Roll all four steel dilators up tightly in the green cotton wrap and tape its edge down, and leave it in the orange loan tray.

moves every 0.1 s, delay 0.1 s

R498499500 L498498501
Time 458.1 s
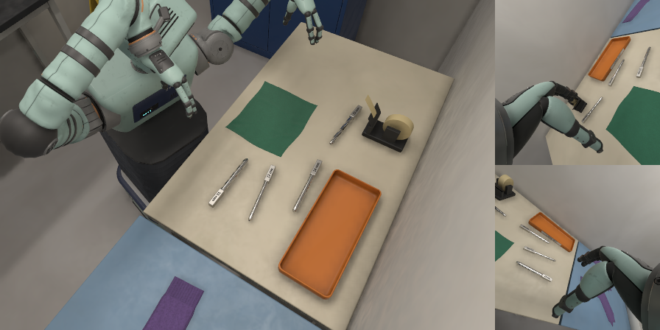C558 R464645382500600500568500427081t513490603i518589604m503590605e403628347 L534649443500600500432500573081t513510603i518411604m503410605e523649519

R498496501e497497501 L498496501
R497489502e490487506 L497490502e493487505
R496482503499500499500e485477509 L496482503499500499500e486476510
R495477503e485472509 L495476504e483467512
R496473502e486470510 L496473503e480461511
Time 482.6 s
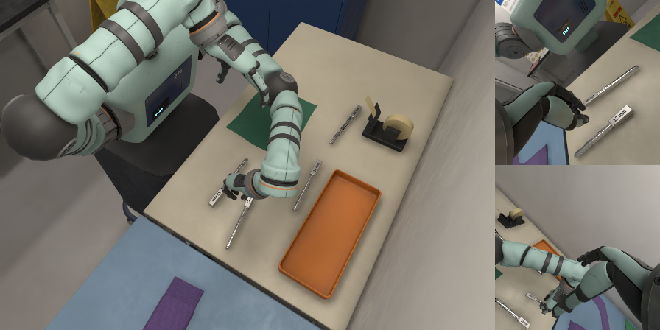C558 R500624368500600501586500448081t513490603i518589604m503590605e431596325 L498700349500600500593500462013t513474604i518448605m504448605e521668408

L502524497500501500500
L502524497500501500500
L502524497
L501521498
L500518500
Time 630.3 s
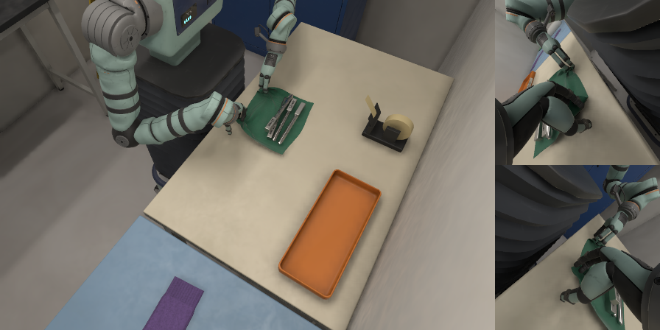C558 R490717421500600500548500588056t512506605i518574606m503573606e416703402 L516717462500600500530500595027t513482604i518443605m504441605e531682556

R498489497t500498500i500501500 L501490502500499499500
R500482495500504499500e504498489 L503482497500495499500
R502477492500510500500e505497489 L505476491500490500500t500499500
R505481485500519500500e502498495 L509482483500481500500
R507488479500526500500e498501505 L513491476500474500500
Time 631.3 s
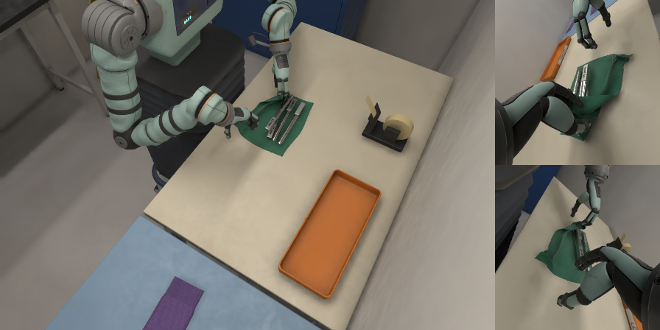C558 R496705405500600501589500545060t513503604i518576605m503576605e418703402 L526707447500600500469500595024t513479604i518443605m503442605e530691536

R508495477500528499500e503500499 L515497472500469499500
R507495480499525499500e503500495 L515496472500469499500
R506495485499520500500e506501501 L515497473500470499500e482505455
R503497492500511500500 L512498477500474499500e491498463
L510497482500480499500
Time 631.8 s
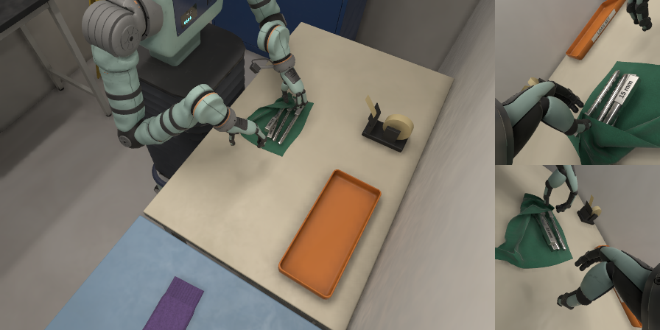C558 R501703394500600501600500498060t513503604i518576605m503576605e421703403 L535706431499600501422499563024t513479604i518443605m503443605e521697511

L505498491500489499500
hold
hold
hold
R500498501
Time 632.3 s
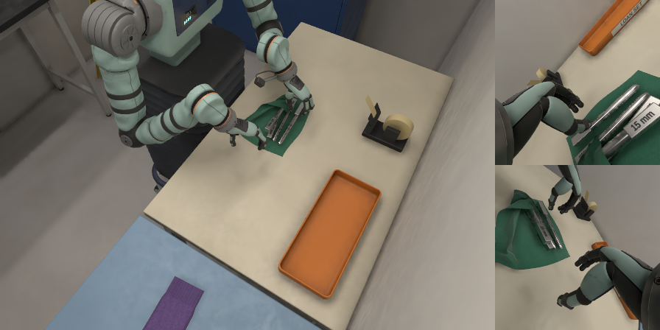C558 R501703393500600501600500495060t513503604i518576605m503576605e421703403 L538706426500600501412500547024t513479604i518443605m503443605e518697503

hold
L499499501500502500500t500506500i500494500m500494500
L497498502502507501500t500509500i500491500m500491500
L495498503504511502500e510496502
L494499504505512502500e517493504
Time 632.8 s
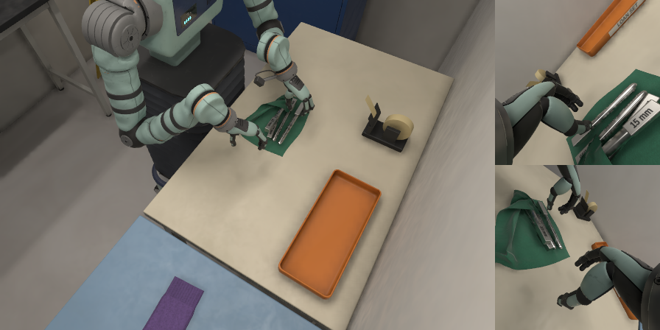C558 R501703393500600501600500495060t513503604i518576605m503576605e421703403 L537706427500600502414499551032t513483604i518438605m503438605e519696504

L494498504505513502500e522490504
L494498504505514502500e523488504
L494499504506514502500e520489503
L494499504506514502500
L494499503505513502500
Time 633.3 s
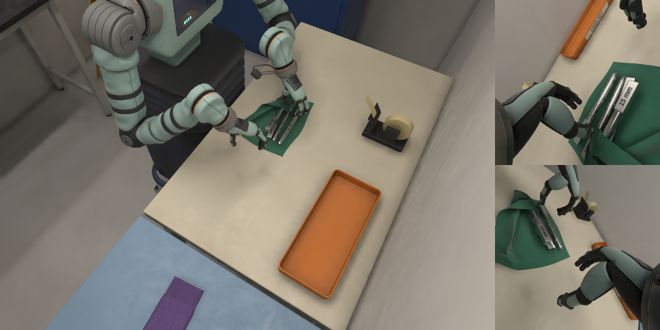C558 R501703393500600501600500495060t513503604i518576605m503576605e421703403 L534706429498599513430490570042t513488604i518434605m503434605e529691506

L493498503505513502500
L493498504505513502500
L494499504505513502500
L494499503506514502500
L493499503506514502500
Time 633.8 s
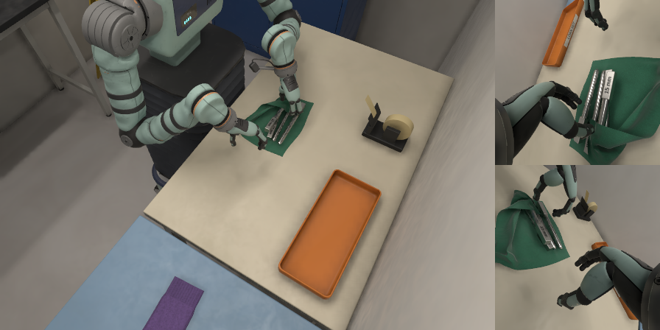C558 R501703393500600501600500495060t513503604i518576605m503576605e421703403 L531706430499597523450480584042t513488604i518434605m503434605e533689506

L493499504505513502500
L493498504505513502500
L493498504506513502500
L493499504506513502500
L493499504505514502500
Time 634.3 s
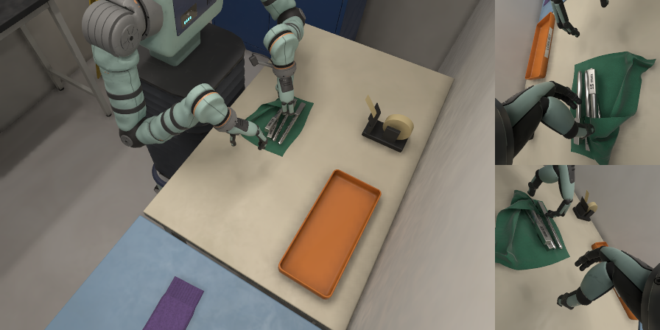C558 R501703393500600501600500495060t513503604i518576605m503576605e421703403 L528706432503594533474468591042t513488604i518434605m503434605e536687505

L493499504505514502500
L493499504505513502500
L494499503505513502500
L494499503506513502500
L493499504506513502500
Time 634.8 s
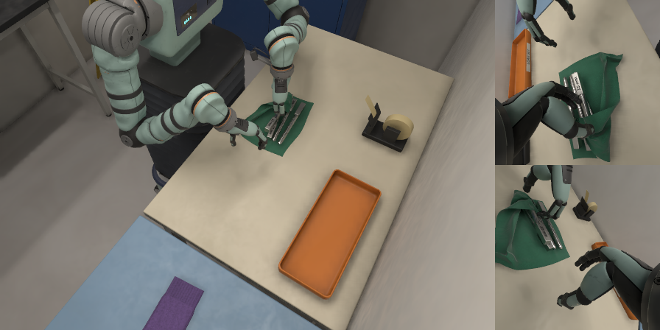C558 R501703393500600501600500495060t513503604i518576605m503576605e421703403 L524706434510590542502458591042t513488604i518434605m503434605e539683502

L493499504505513502500e501498495
L493500504505513502500e499499495
L494501504505512502500
L494502504504511502500
L495506504503509502500
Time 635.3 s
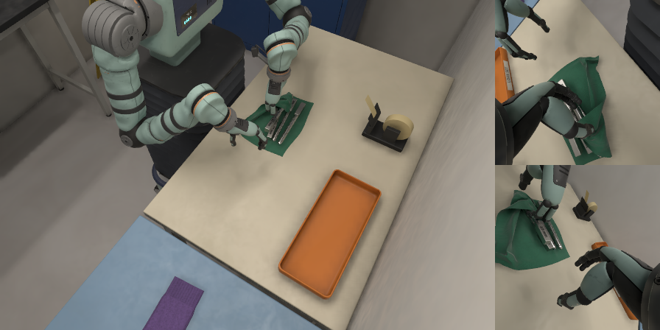C558 R501703393500600501600500495060t513503604i518576605m503576605e421703403 L521706436517587547523450583042t513488604i518434605m503434605e539682500

L497511504502506501500
L499512505502503500500
L502510508501501500500
L504505511e496508512
L504501511
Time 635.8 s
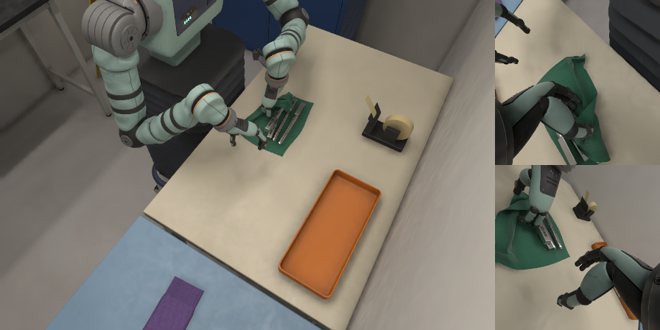C558 R501703393500600501600500495060t513503604i518576605m503576605e421703403 L520712439520585549532447578042t513488604i518434605m503434605e537685502

L503499508
L501499505
hold
hold
hold
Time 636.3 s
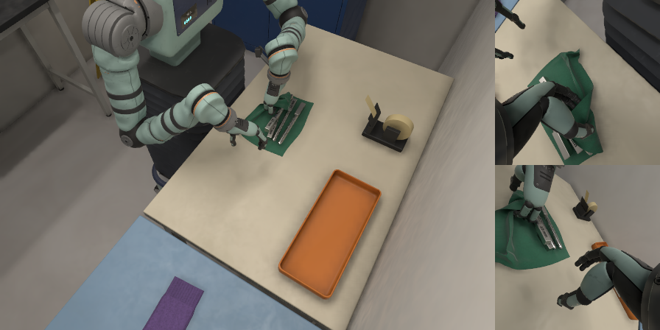C558 R501703393500600501600500495060t513503604i518576605m503576605e421703403 L522713442520585549532447579042t513488604i518434605m503434605e537686505

hold
Lt500494500i500505500m500504500
hold
Li500505500m500504500
Lt500496500i500505500m500504500
Lt500496500i500504500m500504500
Li500504500m500504500
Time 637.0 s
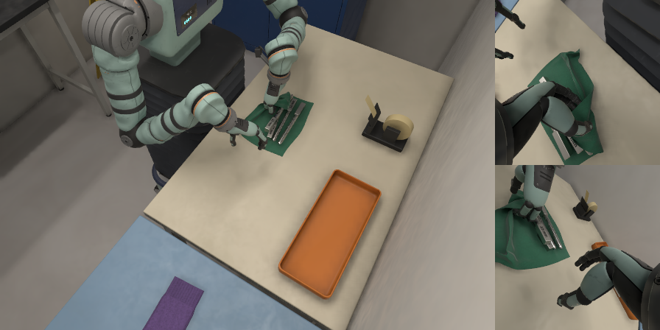C558 R501703393500600501600500495060t513503604i518576605m503576605e421703403 L522713442520585549532447578031t513482604i518439605m503438605e537686505

Lt500496500i500504500m500504500
Lt500496500i500504500m500504500
Lt500496500i500504500m500504500
Lt500496500i500504500m500504500
Lt500496500i500504500m500504500
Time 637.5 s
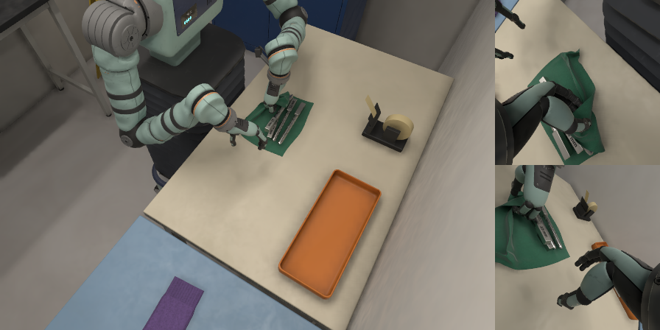C558 R501703393500600501600500495060t513503604i518576605m503576605e421703403 L522713442520585549532447578020t513477604i518445605m503444605e537686505

Lt500496500i500504500m500504500
Lt500496500i500505500m500504500
Lt500496500i500505500m500504500
Lt499496500i500505500m500505500
Lt499496500i500505500m500505500
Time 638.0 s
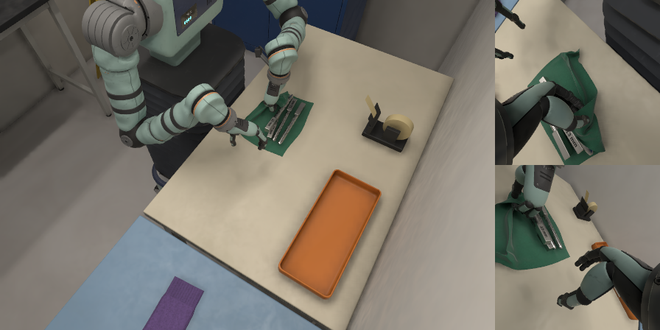C558 R501703393500600501600500495060t513503604i518576605m503576605e421703403 L522713442520585549532447578008t513472605i518452605m503450605e537686505

Lt500495500i500505500m500505500
Lt500495500i500505499m500505500
Lt500495500i500506499m500505500
Lt500494500m500505500
Lt500493499m500505500
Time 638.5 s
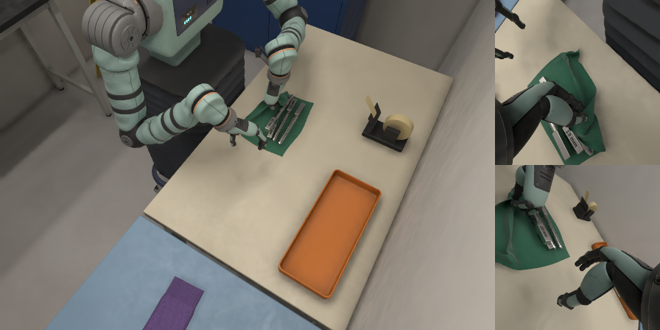C558 R501703393500600501600500495060t513503604i518576605m503576605e421703403 L522713442520585549532447578000t512467605i518457606m503457605e537686505

Lt501492499i499502500m501501500
Lt501490497i499506498m501503499
Lt501485495i498509496m501504497
Lt502482494i498512495m501507497
hold
L499497501499499500500m500507497
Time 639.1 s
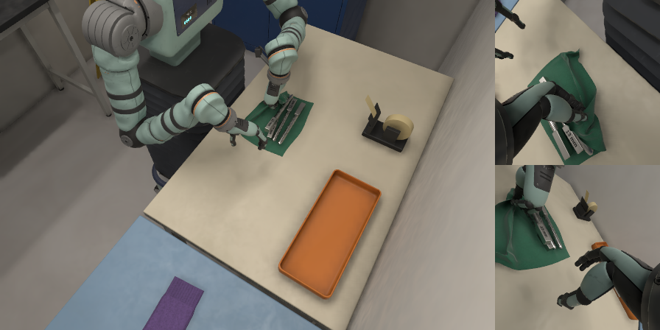C558 R501703393500600501600500495060t513503604i518576605m503576605e421703403 L522713442520585549532447578000t512466606i518457606m504459606e537686505

L499495503497496501500
L499493505495494501500
L499492506494493501500
L499492506494493502500
L499493506495493502500
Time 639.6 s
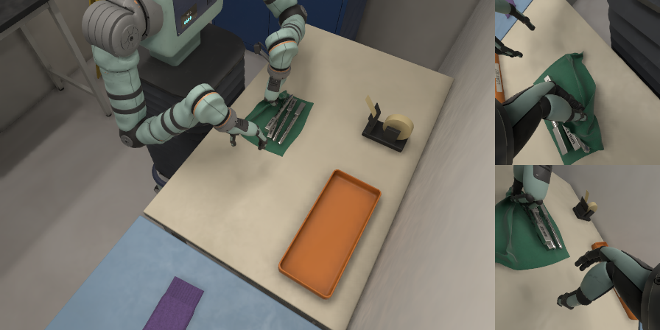C558 R501703393500600501600500495060t513503604i518576605m503576605e421703403 L521710443515588544526453584000t512465606i517456606m502459606e537687509

L499493506495493501500
L498494506495493501500
L498495505495493501500e492507511
L498496506495493501500
L497496506495493501500
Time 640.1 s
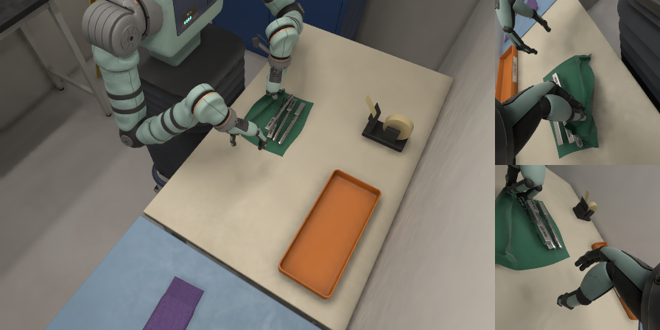C558 R501703393500600501600500495060t513503604i518576605m503576605e421703403 L520708446507593536515464592000t512465606i517456606m502459606e534690517

L497497506495492500500
L497498506495492500500
L497498506496493500500
L496498506496493500500
L496499506495492500500
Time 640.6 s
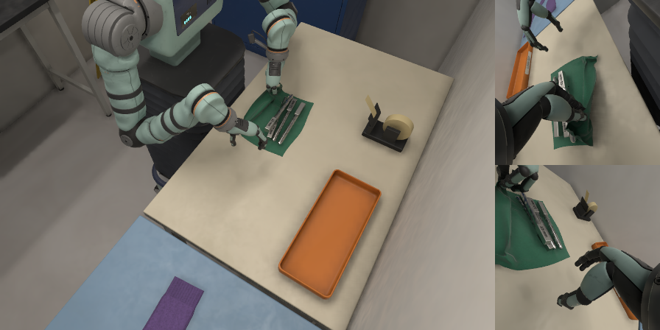C558 R501703393500600501600500495060t513503604i518576605m503576605e421703403 L519707449502596528501472596000t512465606i517456606m502459606e529693523

L496500506495492500500
L496500506496493499500e485508511
L496499506496493499500
L496499506495492500500
L496500506495492500500
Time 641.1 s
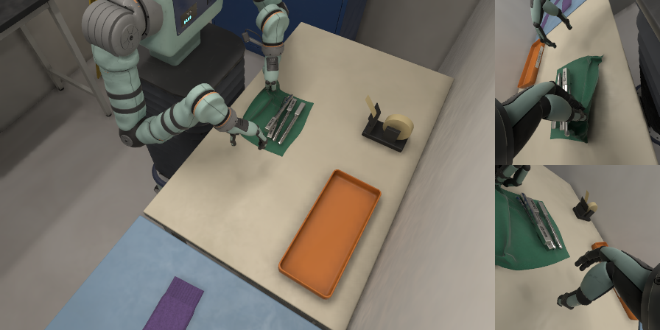C558 R501703393500600501600500495060t513503604i518576605m503576605e421703403 L517707451499598520488480597000t512465606i517457606m502460606e523696528

L496501506496493499500
L496501506496493499500
L496501505495493499500
L496501504495493499500
L496502505496493499500
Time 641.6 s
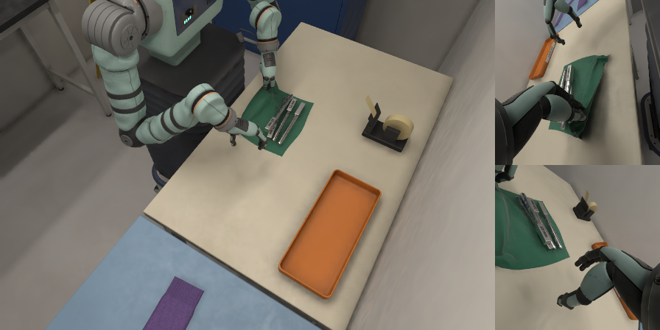C558 R501703393500600501600500495060t513503604i518576605m503576605e421703403 L515708454498599511474489596000t512465606i517457606m502460606e516699535

L496503505496494499500
L496503504496494499500
L496503504496493498500
L496503503496493498500
L496503503496494499500
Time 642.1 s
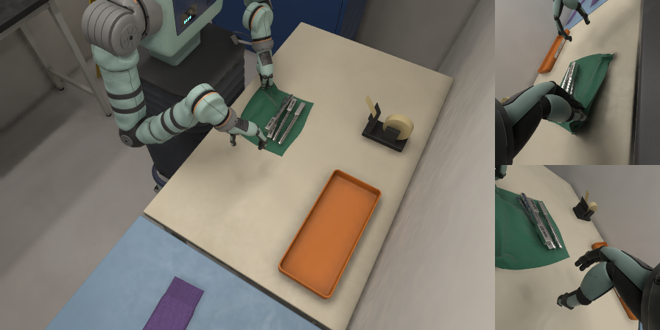C558 R501703393500600501600500495060t513503604i518576605m503576605e421703403 L513711456500600503462497592000t511465606i517457606m502460606e509699541

L496504503496494498500e486501511
L495504504496494498500e484501511
L496504504496494498500
L496504503496494498500
L496503503497494499500
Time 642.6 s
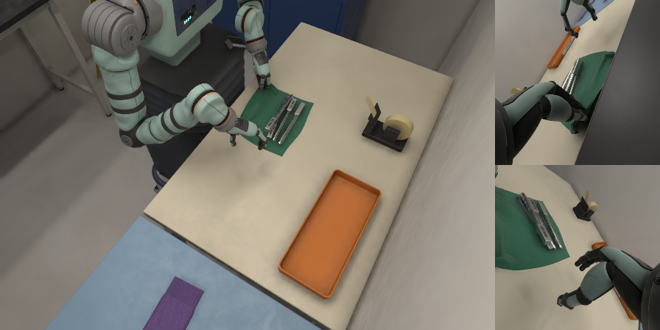C558 R501703393500600501600500495060t513503604i518576605m503576605e421703403 L512713457503600496451505587000t511465606i517457606m502460606e502700547

L497502502498496499500
hold
L499499501
hold
hold
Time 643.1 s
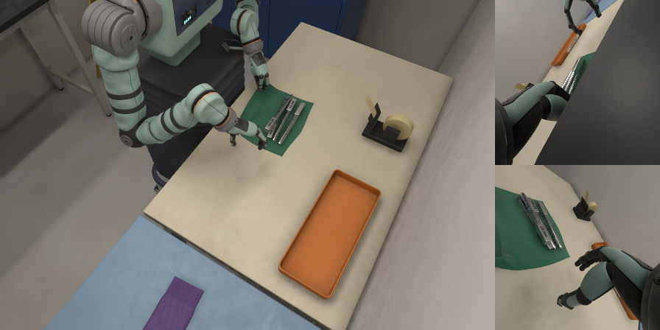C558 R501703393500600501600500495060t513503604i518576605m503576605e421703403 L511715458505600493446509584000t511465606i517457606m502460606e499699550

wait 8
L499500501500501500500
L499501502501503501500
L500501502502503501500
L500501502502503501500
L499501502502504501500
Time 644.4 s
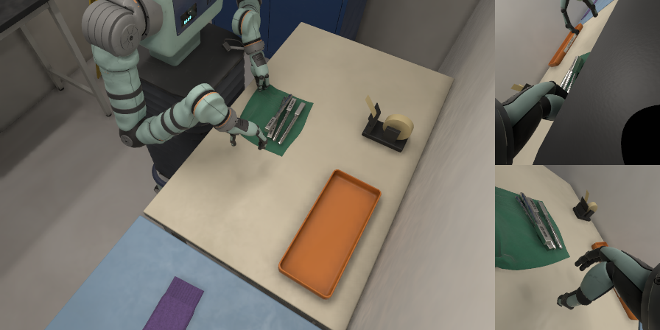C558 R501703393500600500600500495060t513503604i518576605m503576605e421703403 L511716458503600494449507586000t512465606i517457606m502460606e500699550

L499501502502503501500
L500501502502503501500
L499501502502503501500
L499500501502503501500
L499500501502503501500
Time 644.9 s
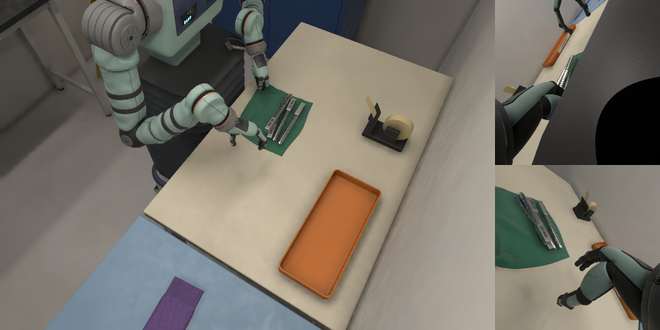C558 R501703393500600501600500495060t513503604i518576605m503576605e421703403 L511717459501600498455502589000t512465606i517457606m502460606e503698550

hold
L500499501
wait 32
Lt502484495
Lt502491497i501505498m501500498
Lt501504499i501494500m500489500
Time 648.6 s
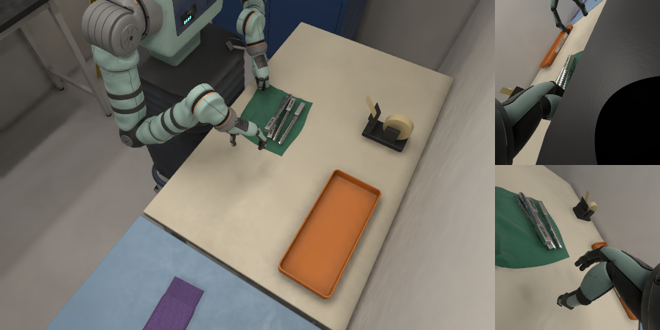C558 R501703393500600501600500495060t513503604i518576605m503576605e421703403 L511717459500600500457501590000t511465606i517457606m502459606e504698550

Lt501514499i501486500m500484499
Lt501516499i500483500m501483500
Li500488499
Li500495500m501495500
Lt500502500
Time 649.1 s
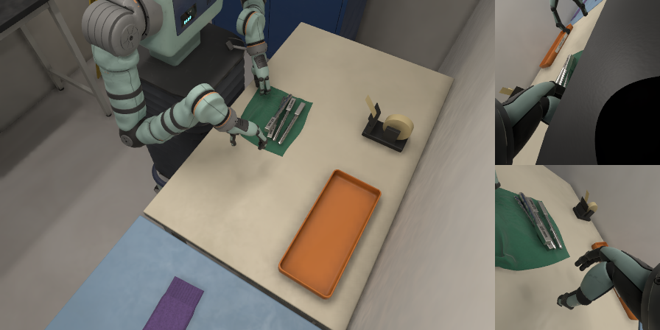C558 R501703393500600500600500495060t513503604i518576605m503576605e421703403 L511717459500600500457501590026t513479605i518441605m503441606e504698550

Li500501500
L499496501503500501500
L499494501505500503500
L499492501506500503500
L500492501507500503500
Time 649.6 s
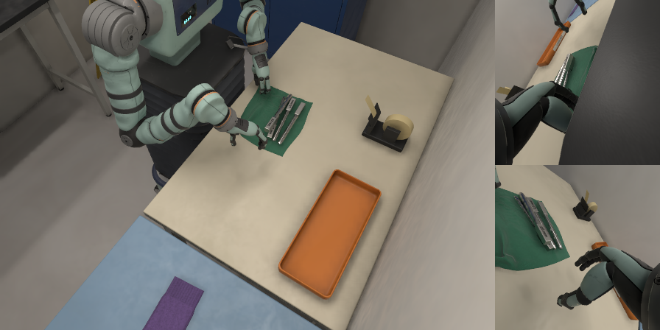C558 R501703393500600500600500495060t513503604i518576605m503576605e421703403 L511716460497600504457495590026t513480605i518442605m504441605e504699547

L500491500508500503500
L501490499508500503500
L502489498508500504500
L503489498509500504500e490507467
L503489498509500504500e490505466
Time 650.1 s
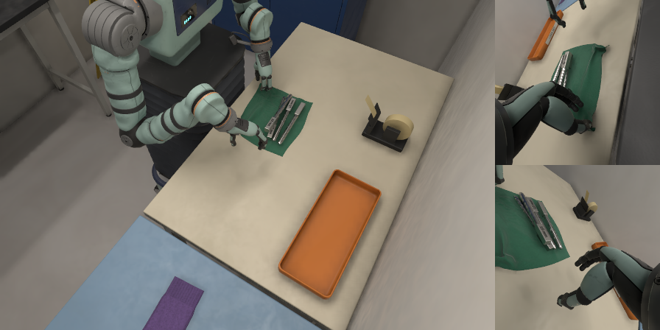C558 R501703393500600500600500495060t513503604i518576605m503576605e421703403 L511711459490598519458479588026t513480605i518442605m504441605e500703534

L503490497507500503500e490503469
L502494498504500501500e493501482
L501497500e498500494
hold
hold
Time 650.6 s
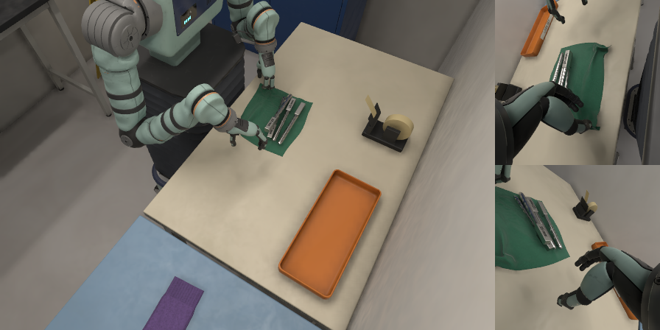C558 R501703393500600501600500495060t513503604i518576605m503576605e421703403 L513708458486595527459470586026t513480605i518442605m504441605e496705522

hold
hold
Re494496487
Re485488463
Re482479447
Re484472443
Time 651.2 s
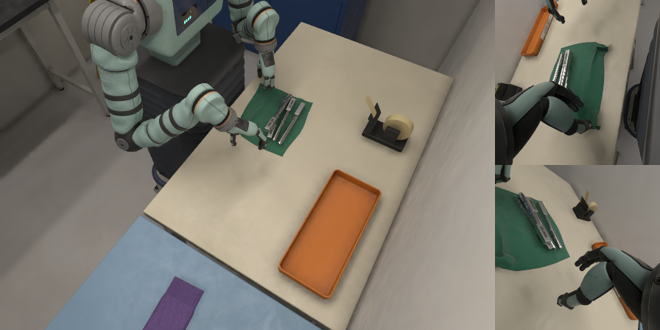C558 R501703393500600500600500495060t513503604i518576605m503576605e416698389 L513708459487595527459470586026t513480605i518442605m504441605e497705522

Re487467445
R500498501e492463448
Re496459452
Re500456457
Re504455462
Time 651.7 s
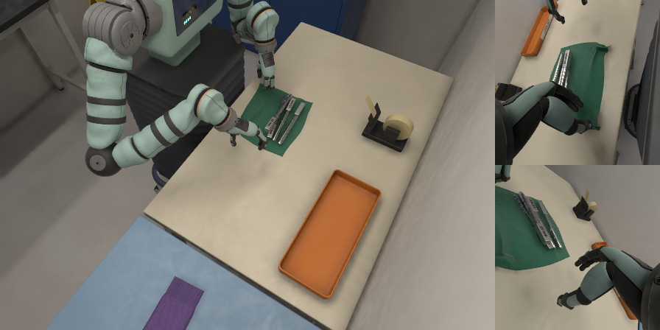C558 R501703393500600500600500495060t513503604i518576605m503576605e414678362 L513708458487595527459470586026t513480605i518442605m504441605e497705523

Re507456467
Re507465476
hold
hold
hold
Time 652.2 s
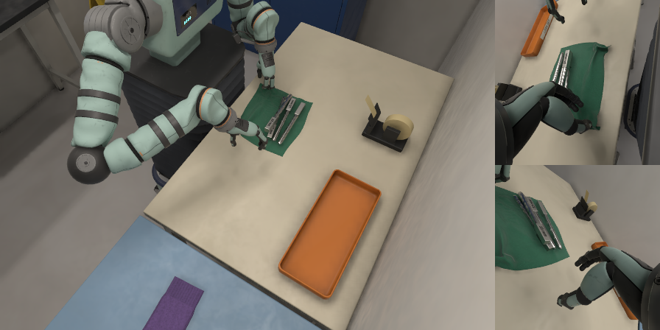C558 R501703393500600500600500495060t513503604i518576605m503576605e416664352 L513708458487595527459470586026t513480605i518442605m504441605e496705522

Le523496507
L499498501500501500500e553489515
R500499501 Le568480516
Le569472513
Le565466508
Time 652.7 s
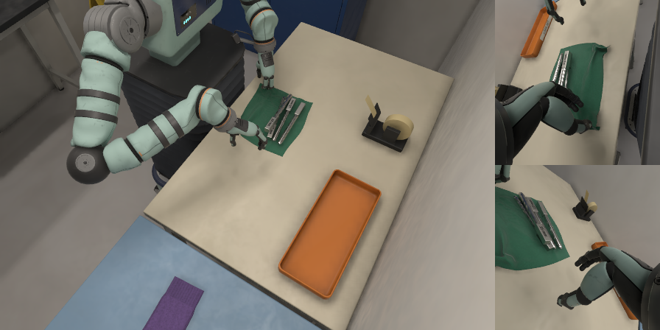C558 R501703393500600501600500495060t513503604i518576605m503576605e416664352 L512708458488595528459470586026t513480605i518442605m504441605e515700527

L499499501e560461503
Le555456498
Le550453493
Le544451489
Le537450486
